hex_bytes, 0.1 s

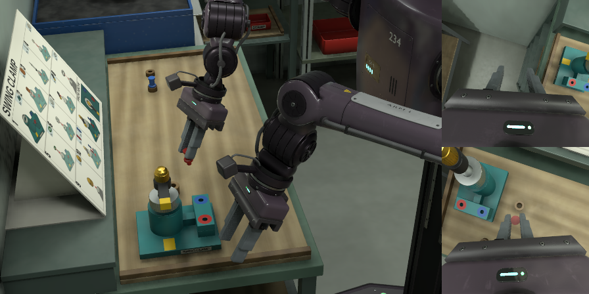R -98 891 1232, -36 90 -24, -54 2 84, 16. L -6 822 871, -44 89 -16, -35 0 94, 45. Base. Camera 1010, -2 58 81, 100 3 0

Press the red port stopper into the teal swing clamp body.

8626EA83284181C775FFB8007FC801800800800969800800800
